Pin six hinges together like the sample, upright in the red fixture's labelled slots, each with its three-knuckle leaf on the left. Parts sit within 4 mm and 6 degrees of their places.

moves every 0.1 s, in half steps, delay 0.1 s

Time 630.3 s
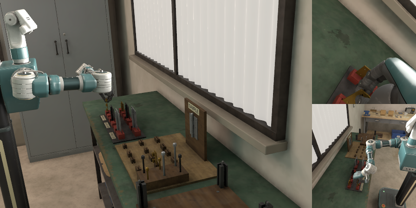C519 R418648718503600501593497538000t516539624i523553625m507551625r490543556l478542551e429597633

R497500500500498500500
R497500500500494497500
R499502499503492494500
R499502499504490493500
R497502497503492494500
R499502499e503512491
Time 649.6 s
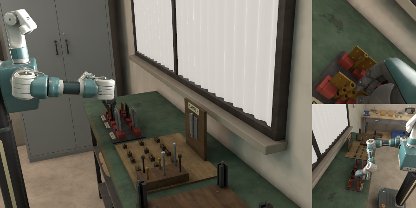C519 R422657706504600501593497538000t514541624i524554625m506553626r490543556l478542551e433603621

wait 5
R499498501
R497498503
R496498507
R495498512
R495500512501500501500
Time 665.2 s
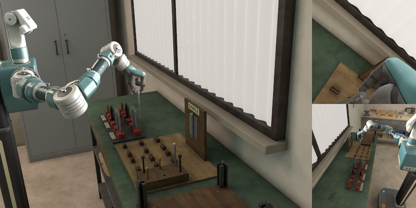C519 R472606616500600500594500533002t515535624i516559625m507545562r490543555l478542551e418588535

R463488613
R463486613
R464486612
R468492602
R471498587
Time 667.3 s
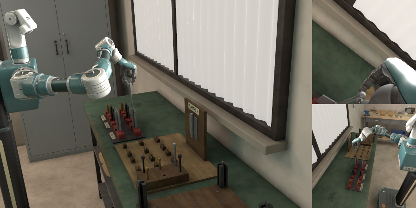C519 R460607656500600500594500533002t515535624i516559625m507545562r490543555l478542551e436581568

R500504500
R500504500
R497504500
R500504500
R499506501
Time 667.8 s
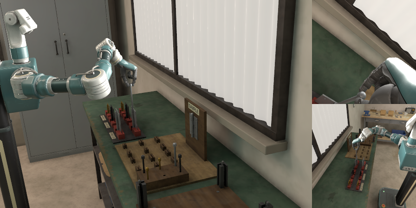C519 R461609656500600500594500533002t515535624i516559625m507545562r490543555l478542551e436582567

R499506501
R496508502
R496508502
R496510502
R497510500
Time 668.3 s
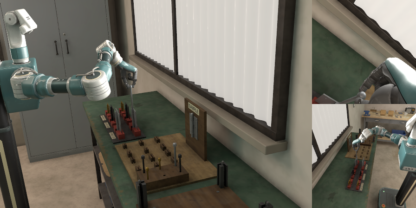C519 R461611656500600500594500533002t515535624i516559625m507545562r490543555l478542551e436583567

R497512500
R497512500
R496510502
R496510502
R496510502
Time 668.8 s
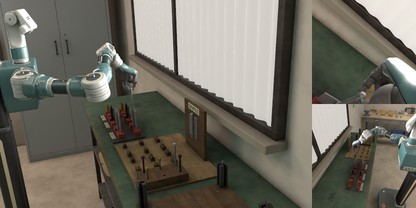C519 R461614656500600500594500533002t515535624i516559625m507545562r490543555l478542551e436584566

R496510502
R496510502
hold
hold
hold
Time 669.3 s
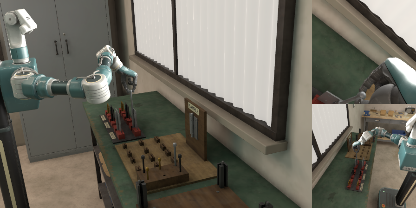C519 R460616656500600500594500533002t515535624i516559625m507545562r490543555l478542551e436586566

R499516501
R499534501
R499548501
R499548501e497520489
R499548501e497518494
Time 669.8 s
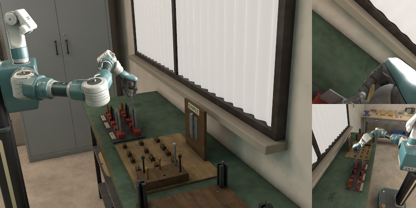C519 R461625656500600500594500533002t515535624i516559625m507545562r490543555l478542551e436590565

R497548500e497520494
R497550500
R497548500
R499538501
R497528503
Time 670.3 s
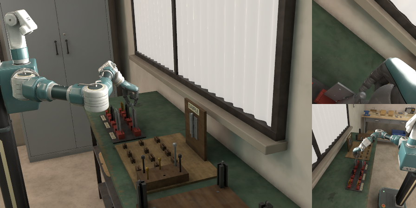C519 R461636656500600500594500533002t515535624i516559625m507545562r490543555l478542551e435595564

R497516500
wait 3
R497502503t501511497i502489497
Rt500504499i500496499
Rt500499500i500501500
Rt500499500
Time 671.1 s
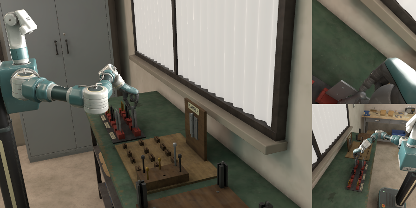C519 R461639656501600500595500533003t515534625i516560626m507545562r490543555l478542551e435597564

Rt500498500i500502500
Rt500498500i500502500
R497498500t500494500i499506500m500500502r500499501l500499501
Rr500499502
Ri499503500m500499507r500498506l501498505
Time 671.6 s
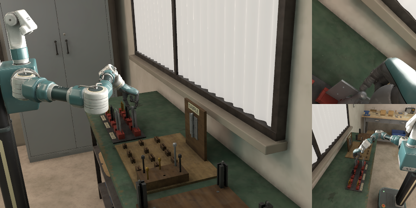C519 R461639656500600500595500533008t515531625i515563626m507545563r490543556l478542551e435597564

Ri500501500m500499504r500499504l501499504
Rm499499507r500498507l501498504
Rm499500505r500499505l500499505
R499494501m500500505r500499505
R499476501r500500502
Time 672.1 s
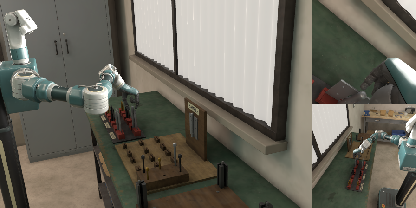C519 R461639656500600500595500533013t515527625i515567626m506543571r490540564l479539557e435597564

R499458499m500500502
R505454483
R516460460
R529476428e472484430
R539488408e462486418
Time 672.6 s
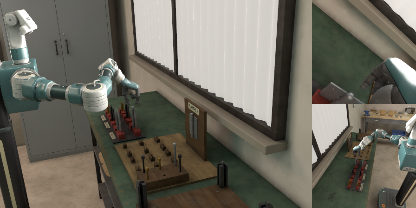C519 R463630650500600500594500533013t515527625i515567626m506543574r490540566l478539559e432592557

R544494397
R544496397
R544498397
R544500397
R543498395500500500500
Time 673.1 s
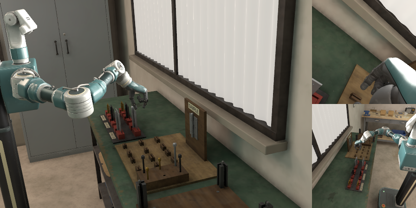C519 R475629623501600500594500533013t515527625i515567626m506543574r490540566l478539559e420591537

R543496395e448488444
R543496395
R544496397
R544498397
R546498395500500500500
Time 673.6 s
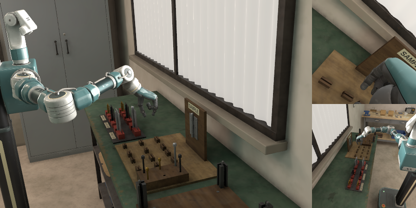C519 R487629596500600500594500533013t515527625i515567626m506543574r490540566l478539559e408590525

R543498395
R543498395
R544496397
R544498397e497494497
R544498397e506494503
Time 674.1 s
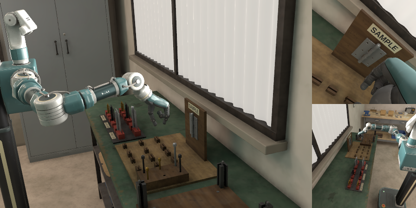C519 R499629569500600500594500533013t515527625i515567626m506543574r490540566l478539559e404589522

R543498398e510496507
R538504409
R531510422
R519520450
R509524476
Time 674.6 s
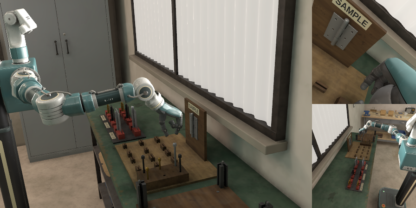C519 R510630545500600500594500533013t515527625i515567626m506543574r490540566l478539559e406590524

R501516493
hold
hold
hold
R496512502499500501500
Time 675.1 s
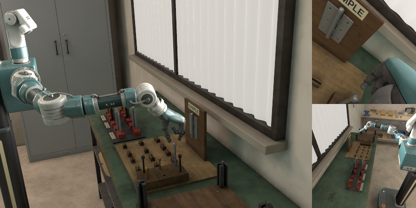C519 R511633543501600500594499533013t515527625i515567626m506543574r490540566l478539559e407590524

R496524502
R497528500
R497522500
R497512503
hold
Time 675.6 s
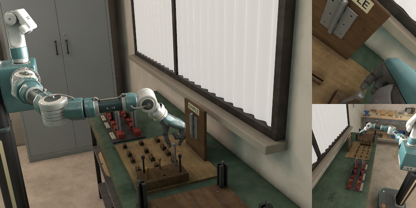C519 R511639543500600500594500533013t515527625i515567626m506543574r490540566l478539559e407591525

hold
Rt500504500i500496500
Rt500506500i500494500
Ri500494500
Rt500505500i500493500
Rt500505500i501493500
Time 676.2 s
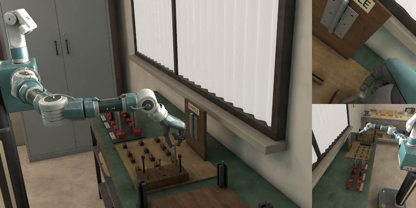C519 R511639543500600500594500533006t515532625i515562626m506543574r490540566l478539559e407592525

Rt500501499i500497499
Rt501506498i501493498m500500499
Rt501512496i502489496m500500497r500500497l501501498
Rt502516495i503486495
Rm500500497r500500497l501501497
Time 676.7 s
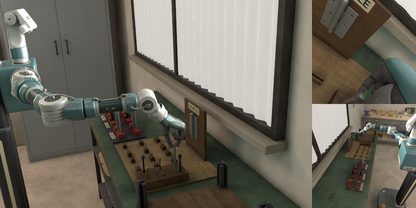C519 R511639543500600500594500533003t515533624i516559626m506544573r490540565l479539559e407592525

Rt501516495i502485495m500500497r500500497l501500498
Rt502516495m500500497r500500497l500500498
Rm500500497r500500497l500500498
R496494502
R496480502m500500497r500501497l500501498
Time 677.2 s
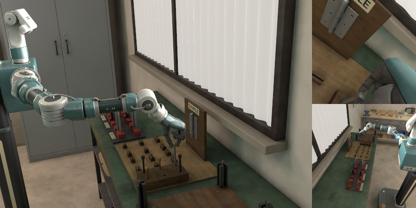C519 R511639543500600500594500533002t515534624i516558626m506544568r490540560l479540555e407591525

R497466500
R497454500
R497452503m500500497r499501498l500501498
R497458503
R497470503
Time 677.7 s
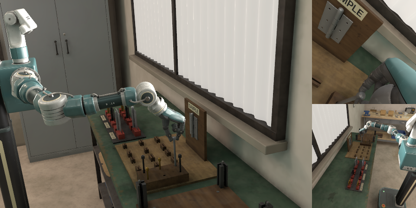C519 R511630543500600500594500533002t515534624i516558626m506544565r490541557l478541552e407590525

R496484502t502515495i503485494m500501499r500501499l500500499
hold
R497496500
hold
R496494504
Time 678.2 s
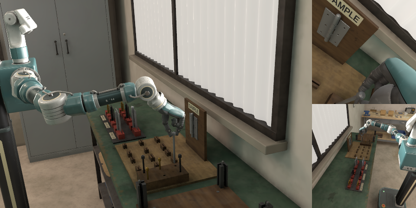C519 R511628543500600500594500533003t515534624i517558626m506545563r490542556l478542551e407589525

R488484516
R477470531
R461466557
R448470577
R440476589
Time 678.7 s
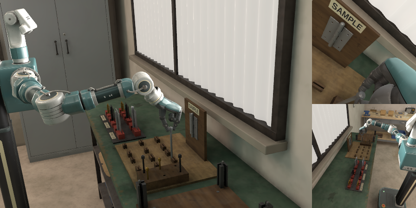C519 R507623549500600500594500533003t515534624i517558626m506545563r490542556l478542551e405588523

R438480590
R438480593
R438480593
R440478594
R438478593
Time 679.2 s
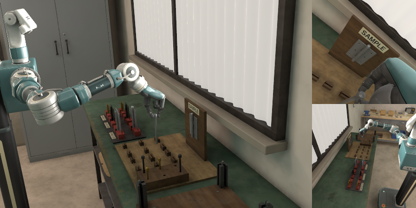C519 R492618572500600499594500533003t515534624i517558626m506545563r490542556l478542551e401587520

R438478593
R438478593
R438478593
R438480593501500499500
R438480593
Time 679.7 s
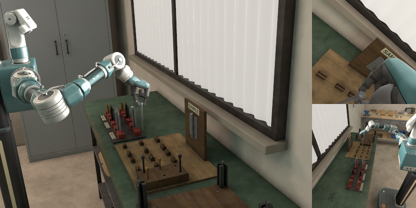C519 R475612598500600500594500533003t515534624i517558626m506545563r490542556l478542551e407587525

R438480593
R438478593
R438478593
R438478593t503515495r500501500
R437480591
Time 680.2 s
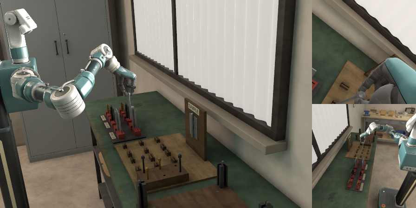C519 R461608619501600500594499533003t515534624i517558626m506545563r490542556l478542551e418587535

R437480591e543446565
R440482589e539440569
R445484580e537460572
R452496572e534484570
R466506551
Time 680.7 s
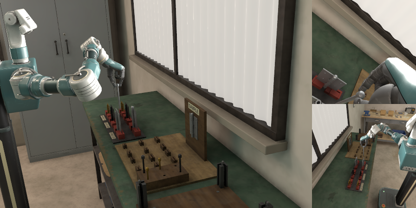C519 R446603641500600500594500533003t517534624i517558626m506545563r490543556l478542551e430577554

R478514529
R489514512
R496510504
R497506503
R497506503
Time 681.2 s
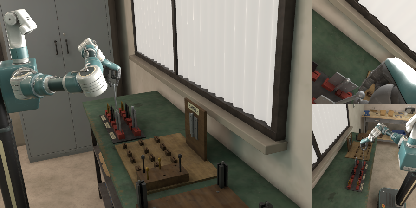C519 R441606649500600500594500533003t517534624i517558626m506545563r490543556l478542551e434577561

hold
R497502500
hold
hold
hold
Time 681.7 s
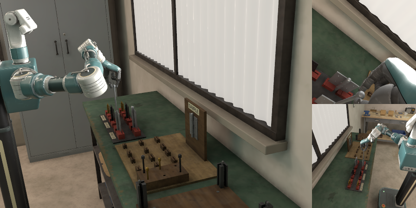C519 R441607649500600500594500533003t517534624i517558626m506545563r490543556l478542551e434578561

hold
R496500499
R496500496
R497502497
R499502499
R500504500
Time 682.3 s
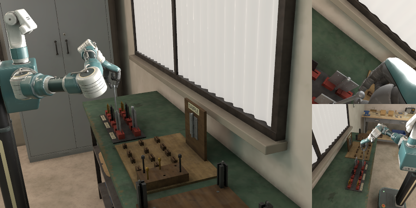C519 R441607648500600500594500533003t517534624i517558626m506545563r490543556l478542551e433578560

R500504500t500515495
R499504501
R499506501
R497506500
R497508500
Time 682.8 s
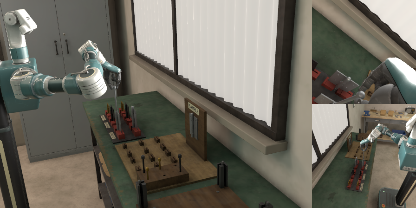C519 R442609648500600500594500533002t516534624i517558626m506545563r490543556l478542551e433579560

R497508500
R496510502
R496510502
R496510502
R497510500
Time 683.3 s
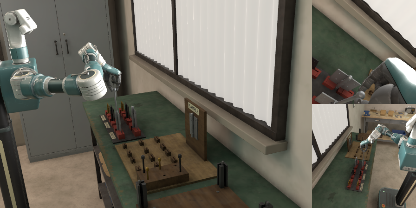C519 R441612648500600500594500533002t516534624i517558626m506545563r490543556l478542551e433580560

R497510500
R496510502
R496510502
R496512502
R496512502
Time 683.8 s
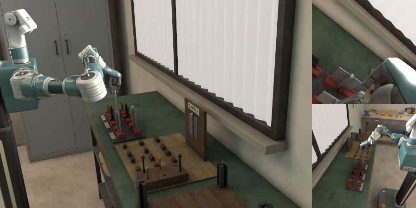C519 R441615648500600500594500533002t516534624i517558626m506545563r490543556l478542551e433582559

R496508502
hold
hold
R497500500
hold
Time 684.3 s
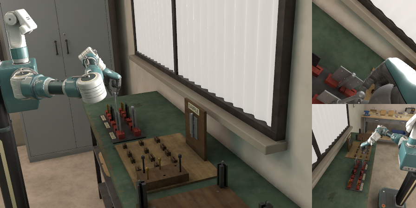C519 R441616648500600500594500533002t516534624i517558626m506545563r490543556l478542551e433583559

R499508501
R497524503
R497538503
R497546503
R497548503
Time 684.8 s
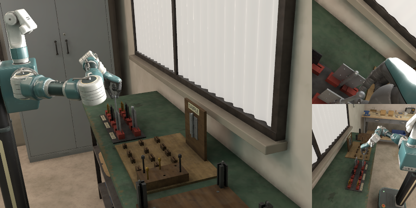C519 R441623648500600500594500533002t516534624i517558626m506545563r490543556l478542551e433587559

R497550503e497522492
R497550503e497520492
R497550503
R496546502
R497536500
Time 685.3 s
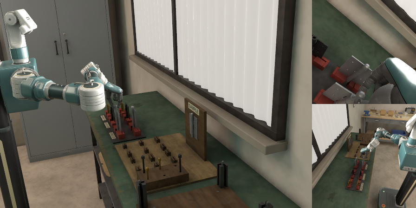C519 R441636648500600500594500533002t516534624i517558626m506545563r490543556l478542551e433593558

R497524500
hold
hold
hold
Rt501512497i501488496
Rt500504499i500495499
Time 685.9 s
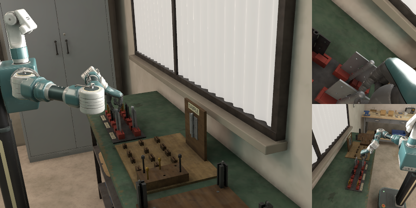C519 R441639648500600500594500533002t516534624i517558626m506545563r490543556l478542551e432595558

Rt500499500i500501500
Rt500499500
Rt500498500i500502500
Rt500498500i500502500
Rt500495500i500506500m500500501r500500501l500500501
Ri499505500m500498504r500497503
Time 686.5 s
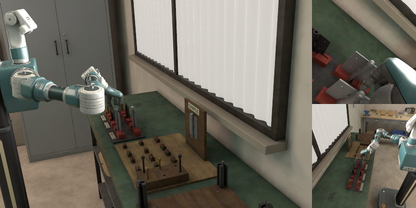C519 R441639648500600500594500533006t516532625i516561626m506545563r490543556l478542551e432595558

Rt499498500m500499507r500498506l501498505
Rm500500505r500499504l501499503
Rm500500503r500500503l501498506
Rm500500502r500500502
R497496503m500500502l500499504
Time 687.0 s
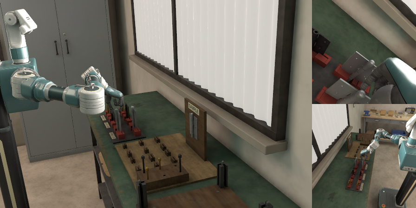C519 R441639648500600500594500533012t515528625i515566626m506544569r490541561l479540556e432595558

R497480503m500501503r500500502
R499460499m500500502r500500502
R504454484m500500502r500500502
R509460464m500500502r500500502
R520476434
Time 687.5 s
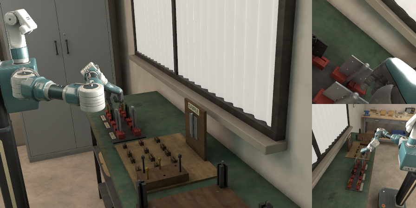C519 R441633647500600500594500533012t515528625i515566626m507544572r490541564l478539559e432592557

R528492408e438488396
R533500394
R534502393
R534504393
R534506393
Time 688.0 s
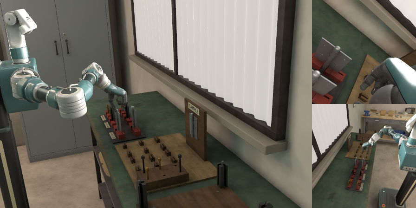C519 R450631621500600500594500533012t515528625i515566626m507544574r490541566l478539559e412589529

R534506393
R534504393
R534504393
R534504393
R533504391
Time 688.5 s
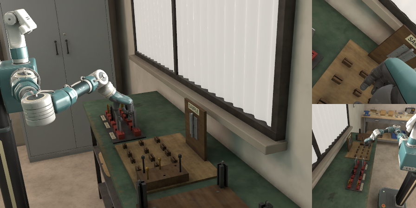C519 R460632593500600500594500533012t515528625i515566626m507544574r490541566l478539559e390587514

R533504391
R534504393
R534504393500500500500
R534504393
R534504393e480500492
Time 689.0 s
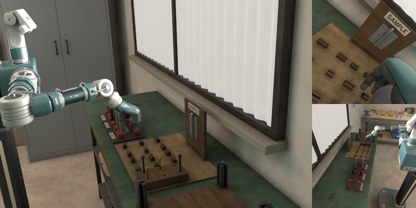C519 R468633568500600500594500533012t515528625i515566626m507544574r490541566l478539559e379584510

R534502393e487504496
R533504394e496504499
R530510403
R525516417
R515522446
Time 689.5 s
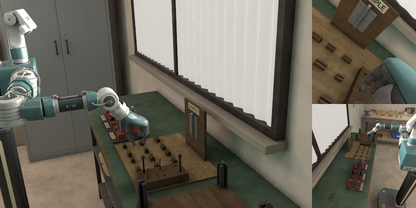C519 R478635538500600501594500533012t515528625i515566626m507544574r490541566l478539559e376585509

R506526473
R501518493
hold
hold
hold
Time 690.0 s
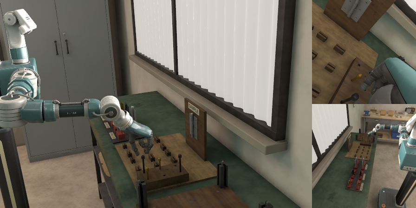C519 R480640532500600500594500533012t515528625i515566626m507544574r490541566l478539559e377585510

R497510503
R497522503
R497526503
R497520503
hold
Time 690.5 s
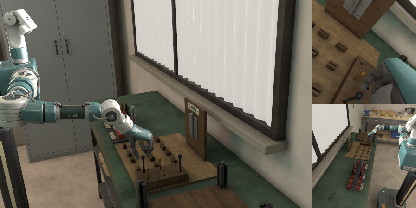C519 R480645532500600500594500533012t515528625i515566626m507544574r490541566l478539559e377585510

hold
hold
Rt500506500i500492500
hold
Ri501492499
Rt500505499i501492499
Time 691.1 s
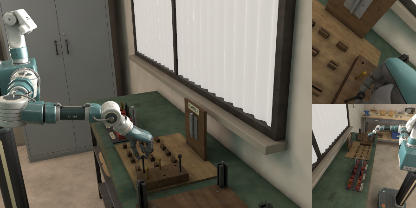C519 R480645533500600500594500533004t515533625i515560626m507544574r490541566l478539559e377585510

Rt500504499i501494499
Rt501509497i502490497m500500498r500500499l501500499
Rt501514495i502485494m500500497r500500497l501500497
Rt502516495
Ri503485495m500500497r500500497
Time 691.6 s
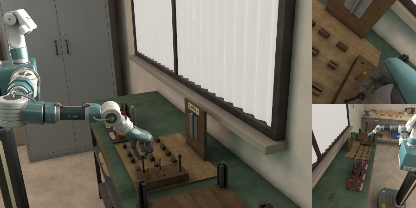C519 R480645533500600500594499533002t515534624i516557626m507544572r490541564l479539558e377585510

Rt502516495i503485495m500500497r500500497l501501497
Rm500500497
Rm500500497r500500497
Rt502513496i501487495m500500497r500500497l500500498
R497490500t501507498i500493497m500500497l500500498
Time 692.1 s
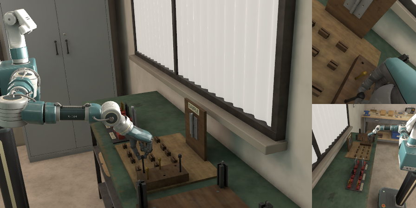C519 R480645533501600500594499533001t515534624i517557626m507544567r490541560l479540554e377585510

R497474500m500500497r499501498
R497460503l500501499
R497454503499500501500r499502500
R499456501
R499464501
